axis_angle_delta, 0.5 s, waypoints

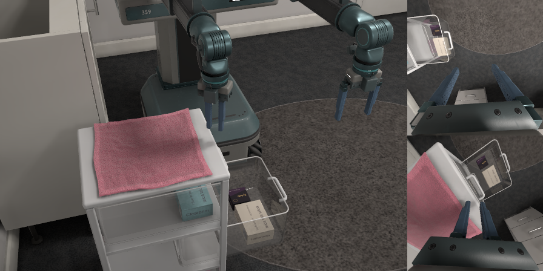R 729 -131 673, 1 0 -100, 59 81 1, 22. L 787 249 675, -1 0 -100, 0 100 0, 80. Camera 1597 -392 1404, -74 19 -65, 26 96 -1

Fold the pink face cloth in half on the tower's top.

right position: 7.3 -9.9 -0.1; rotation: 0.00 0.01 -1.00 31.7
left position: 0.0 0.0 0.0
